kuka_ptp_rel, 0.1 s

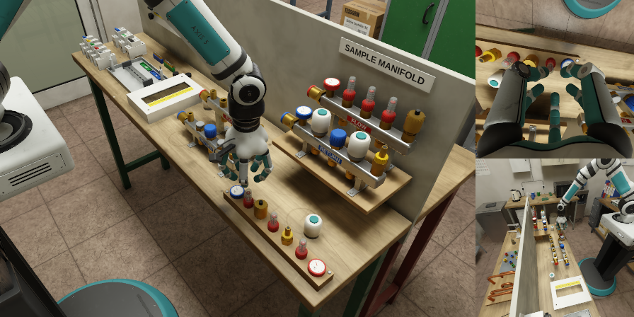R joints 30 36 109 0 35 -75, 496 -248 131, 0 0 -100, 71 71 0, 42, tips 0 -29 147, 27 -9 146, 17 24 147, -16 23 146, -27 -9 146. Torso joints 842. Base. Camera 93 -744 768, 45 59 -68, 78 -62 -2

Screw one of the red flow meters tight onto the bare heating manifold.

PTP_REL {A1 0.67, A2 0.86, A3 -0.20, A4 0.48, A5 -0.96, A6 -3.33}
GRIP(41.7)
